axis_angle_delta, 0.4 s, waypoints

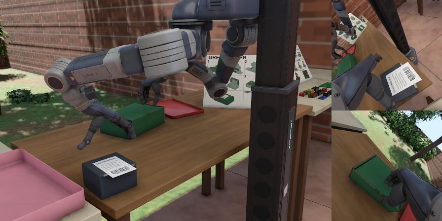R 408 -9 908, 10 2 -99, 98 17 11, 35, tips 15 22 125, 21 72 125, 4 72 125, -12 72 121, -27 74 109. L 224 437 909, -3 8 -100, 30 95 7, 96, tips 15 36 107, 21 -130 107, 4 -129 109, -13 -127 108, -30 -123 86. Base. Camera -388 1049 1255, 54 -80 -28, -83 -55 -3

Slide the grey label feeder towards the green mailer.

right position: 0.0 0.0 0.0; gripper: 3.4; thumb: 0.0 0.0 0.0; index: 0.0 -0.1 0.0; middle: 0.0 -0.1 0.0; ring: 0.0 0.0 0.0; little: 0.0 0.0 0.0
left position: -0.7 0.4 -2.5; rotation: 0.09 0.19 0.98 0.2; thumb: 0.0 -0.5 0.5; index: 0.0 0.6 0.5; middle: 0.0 0.6 0.5; ring: 0.0 0.3 0.3; little: 0.1 0.3 0.3
base: 0.0 0.0 0.0
